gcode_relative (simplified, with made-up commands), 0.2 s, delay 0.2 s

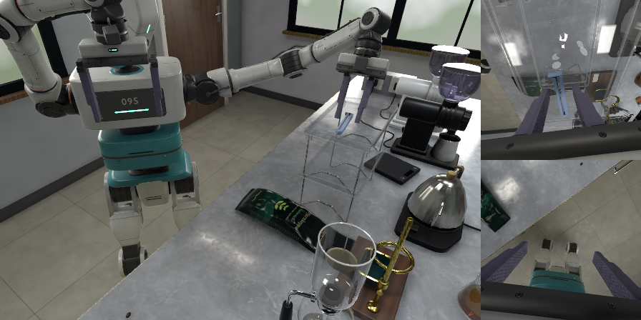R 372 25 355, 0 0 -100, 0 -100 0, 128. L 357 609 277, 32 -29 -90, 67 74 0, 45. Camera 1090 135 686, -81 18 -56, 21 98 0

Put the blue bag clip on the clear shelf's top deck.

T2 G91 G1 X3.8 Y-2.9 Z10.6 A0.0 B0.2 C-0.2 S45.1
